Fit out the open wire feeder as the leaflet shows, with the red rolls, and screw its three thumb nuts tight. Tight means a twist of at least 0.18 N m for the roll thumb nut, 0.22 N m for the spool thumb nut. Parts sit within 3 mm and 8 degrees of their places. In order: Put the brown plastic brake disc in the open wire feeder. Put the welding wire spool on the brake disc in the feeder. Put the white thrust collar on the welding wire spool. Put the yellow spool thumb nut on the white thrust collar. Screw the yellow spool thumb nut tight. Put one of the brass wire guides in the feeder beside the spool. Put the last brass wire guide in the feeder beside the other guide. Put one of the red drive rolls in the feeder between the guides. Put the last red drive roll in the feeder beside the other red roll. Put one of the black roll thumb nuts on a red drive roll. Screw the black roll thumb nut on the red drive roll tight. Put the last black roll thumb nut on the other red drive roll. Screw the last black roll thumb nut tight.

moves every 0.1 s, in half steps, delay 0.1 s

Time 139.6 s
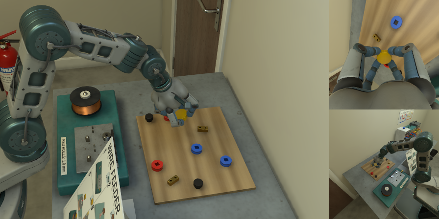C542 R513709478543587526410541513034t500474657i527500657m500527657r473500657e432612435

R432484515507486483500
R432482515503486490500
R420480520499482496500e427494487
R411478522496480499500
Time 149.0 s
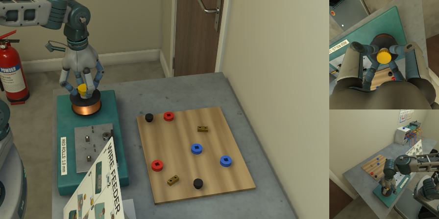C542 R442701496500600500574500567046t500467657i533500657m500532657r467500657e394610448

R502500501500388500500
R498500499500386500500
R501500498500386500500
R502500501500386500500
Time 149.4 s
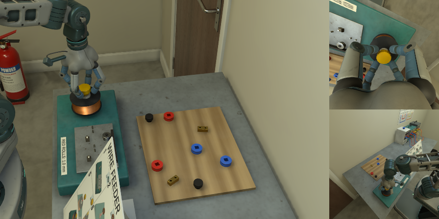C542 R442701496500600500501500600046t500467657i533500657m500532657r467500657e396610447

R500500500500386500500e508500492
R500500500500388500500
R500498500500388500500
R501500498501386498500
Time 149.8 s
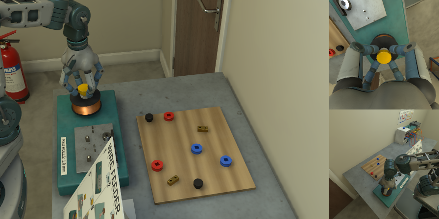C542 R442701496500600500427500569046t500467657i533500657m500532657r467500657e399610445

R501500498501386498500t500504500i495500500m500496500r505500500
R500500500500388500500
R500500500500394500500t500504500m500496500e512500493
R500500500500432500500t500504500i495500500m500496500r505500500
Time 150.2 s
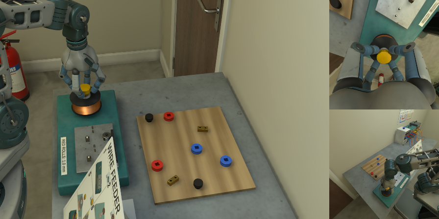C542 R442701496500600500400500494040t500471657i529500657m500530657r471500657e402610442

R498498499500482500500t500504500i495500500m500495500r499500500
R500498500500542500500t500499500i500500499r499500500
R500500500500586500500t500502499i497500499m500498499r503500499
R500500500500608500500t500505498i492500497m500493497r509500497
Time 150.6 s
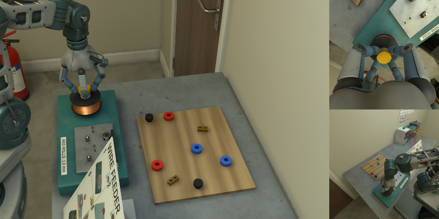C542 R442701496500600500400500494037t500472658i528500658m500528658r471500658e401610442

R500500500500612500500t500509497i487500495m500488495r514500495
R500500500500612500500t500510496i485500494m500486494r515500494
R500500500500610500500
R500500500500610500500e483502516
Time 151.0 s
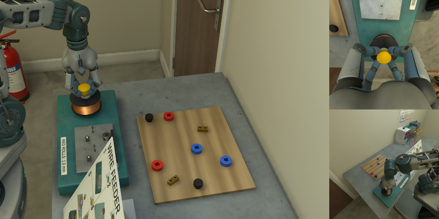C542 R442701496500600500427500568034t500473657i526500657m500526657r473500657e399610445

R500500500500612500500
R500500500500612500500
R500500500500610500500
R500500500500610500500
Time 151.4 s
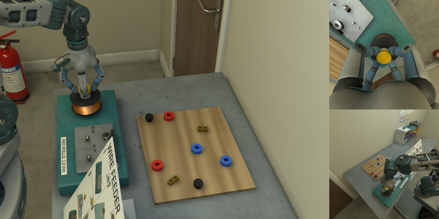C542 R442701496500600500499500600034t500473657i526500657m500526657r473500657e396610447

R500500500500612500500
R500500500500612500500
R500500500500610500500
R500500500500610500500
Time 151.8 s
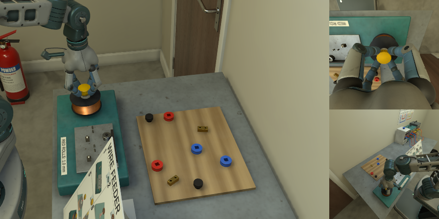C542 R442701496500600500571500570034t500473657i526500657m500526657r473500657e394611449

R500500500500610500500
R500500500500612500500e487502509
R500500500502612501500
R500500500502610501500
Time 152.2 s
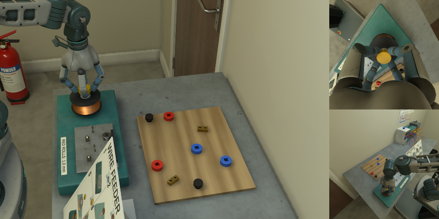C542 R442701496500600500600500497034t500473657i526500657m500526657r473500657e392611451

R500500500500610500500
R500500500500612500500
R498500499500612500500
R498500499500610500500
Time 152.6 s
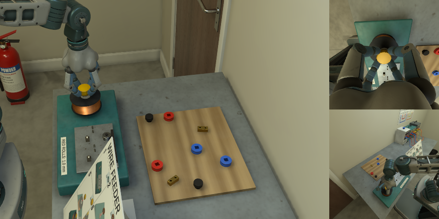C542 R442701496500600500567500426034t500473657i526500657m500526657r473500657e391611451

R500500500500610500500
R500500500500610500500
R500500500500612500500
R500500500500612500500
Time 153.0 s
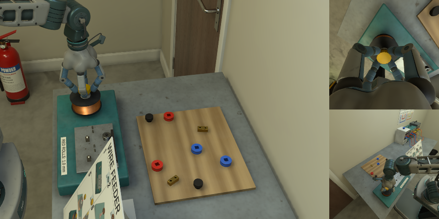C542 R442701496500600500493500400034t500473657i526500657m500526657r473500657e391612452

R500500500501604498500
R500500500501566498500
R500500500500526500500
hold
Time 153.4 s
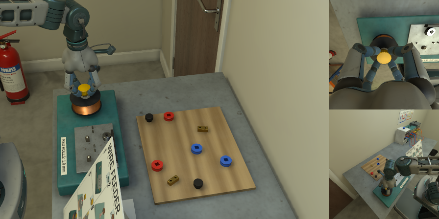C542 R442701496500600500438500422034t500473657i526500657m500526657r473500657e390612452

hold
R500500500500500500500t500506498i490500496m500490496r511500496
R500500500500502500500t500502500i497500499m500496499r504500499
R500500500500500500500t500499500i501500500m500501500r499500500
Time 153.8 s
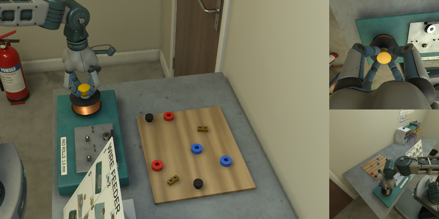C542 R442701496500600500437500422035t500472657i527500657m500527657r473500658e390612452

R500500500500488500500t500497500i503500500m500503500r497500500
R500500500500450500500t500496500i504500500m500505500r495500500e495502503
R500500500500412500500
R498500499500392500500t500498500i503500500
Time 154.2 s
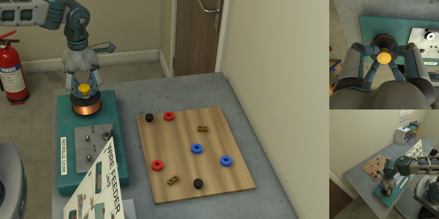C542 R442701496500600500476500403044t500469658i531500658m500531658r468500658e390612453

R502500501500390500500t500499500i502500500
R502500501500390500500t500499500i502500500m500501500
R500500500500390500500
R501500498500390500500t500499500
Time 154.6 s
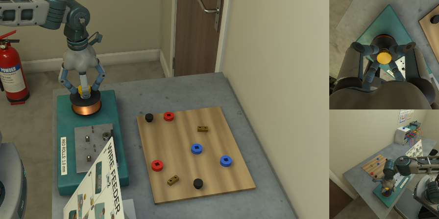C542 R442701496500600500553500415046t500468657i533500658m500533658r467500658e391611452

R500500500500390500500
R500500500500388500500
R500500500500388500500
R500498500500390500500e502500499
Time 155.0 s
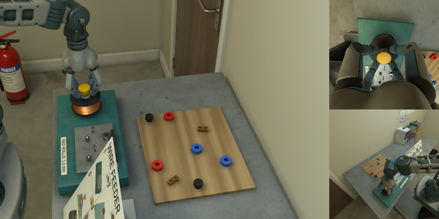C542 R442701496500600500595500470046t500467657i533500658m500533658r467500658e392611450

R500500500500390500500
R498500499500390500500
R501500498500390500500
R502500499500390500500
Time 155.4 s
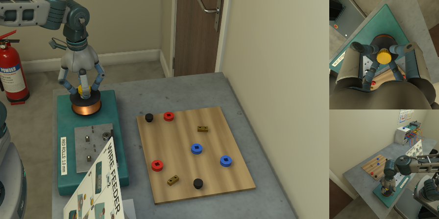C542 R442701496500600501588500548046t500467657i533500658m500533658r467500658e393611449

R500500500498390499500
R500500500498390499500
R500500500500390500500e507500496
R500500500499390502500
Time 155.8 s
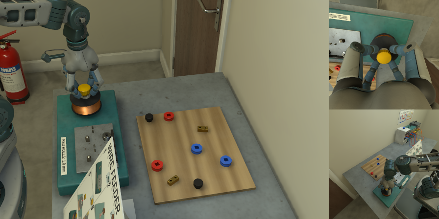C542 R442701496500600500527500596046t500467657i533500658m500533658r467500658e395610448

R500498500500390500500
R500500500500390500500
R500500500500390500500
R500500500498388499500
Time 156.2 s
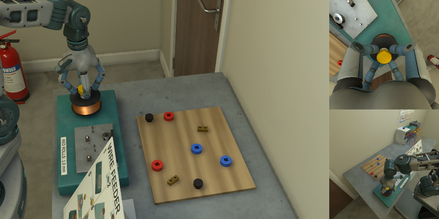C542 R442701496500600500449500586046t500467657i533500658m500533658r467500658e398610446

R500500500500388500500e508500492
R501500498500390500500
R498500499500390500500t500505500i495500500m500495500r505500500
R500500500500390500500
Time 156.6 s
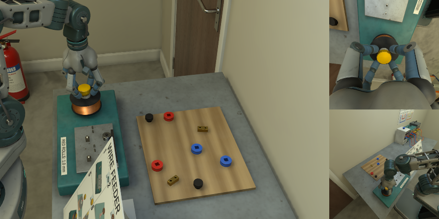C542 R442701496500600500403500523045t500468657i532500658m500532658r468500658e400610443

R500500500500398500500t500505500i495500500m500495500r505500500
R500498500500434500500t500505500i495500500m500494500r505500500
R500498500500482500500t500503500i494500500m500494500r506500500
R500500500502540501500t500502499i497500499m500497499r503500499
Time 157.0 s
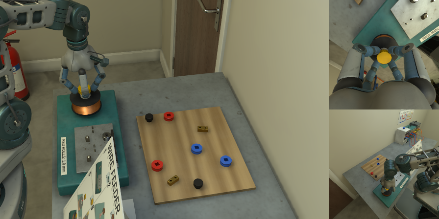C542 R442701496500600499403500475036t500472658i528500658m500528658r472500658e403610442

R500500500502586501500t500505497i492500496m500492496r508500496e482500512
R500500500500608500500t500508496i487500494m500487494r513500494
R500500500498612499500t500509496i486500494m500485493r515500493
R500500500500612500500
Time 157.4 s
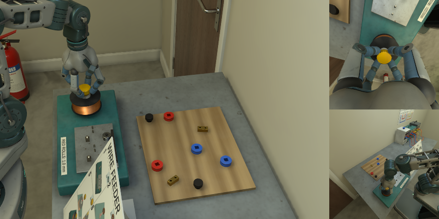C542 R442701496500600500410500543034t500473657i527500657m500527658r474500657e400610444

R500498500500612500500
R500498500500610500500
R500498500500610500500
R500498500500612500500e482502514
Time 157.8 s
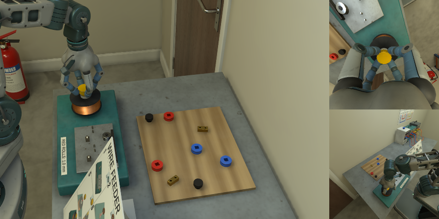C542 R442702496500600500469500595034t500473657i527500657m500526657r474500657e397610446

R500498500500612500500
R500498500500612500500
R500500500500610500500
R500498500500610500500
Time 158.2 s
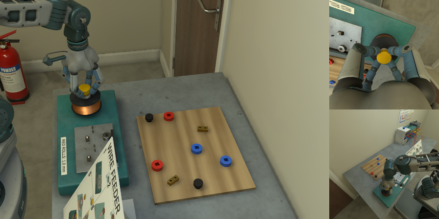C542 R442702496500600500547500588034t500473657i527500657m500526657r474500657e395611449

R500498500500610500500
R500500500500612500500
R500500500500612500500
R500498500500610500500
